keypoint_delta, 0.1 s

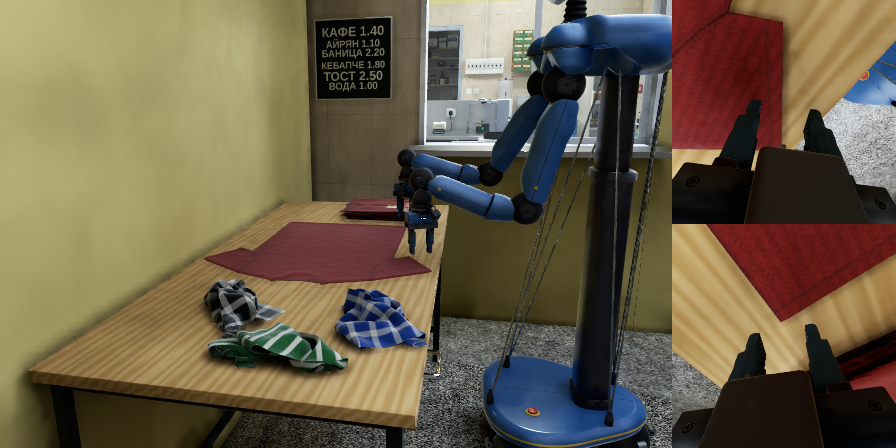R 273 503 2132, 0 100 0, -80 0 59, 42. L 259 508 1659, 0 100 0, 99 0 16, 46. Base. Camera 1359, 0 25 97, 100 2 0

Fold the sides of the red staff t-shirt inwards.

R492509490505501507495501491 L493506479500501491499501510 B500500500
